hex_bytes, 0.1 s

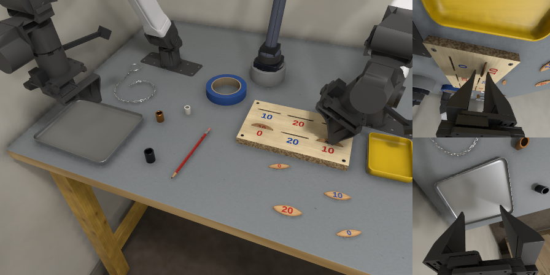R -298 452 620, 1 100 3, 85 1 -53, 75. L 260 531 527, -45 87 20, -40 0 -92, 23. Camera 568, -3 70 71, 100 5 0

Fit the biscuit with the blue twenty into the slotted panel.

80080080080080080000080480080780A8037FAB12
